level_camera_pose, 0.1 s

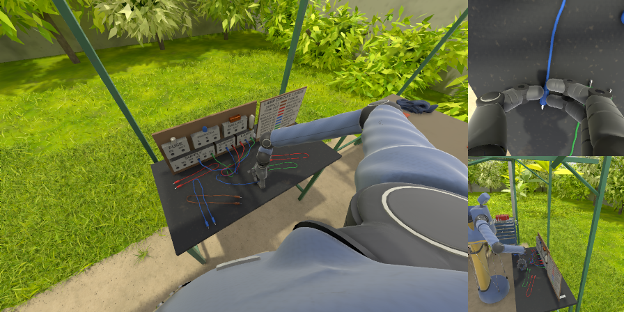R 159 904 554, 0 100 0, -23 0 97, 4, tips 0 -16 160, 15 10 160, -15 11 161. Base. Head -23 49. Camera 909, 0 76 66, 100 0 0
R540726388500600500477500597004t500500500i500500500m500500500 B500500500 E500500

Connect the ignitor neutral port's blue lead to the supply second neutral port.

R540724388500600500477500597000t500504498i500499499m500496498
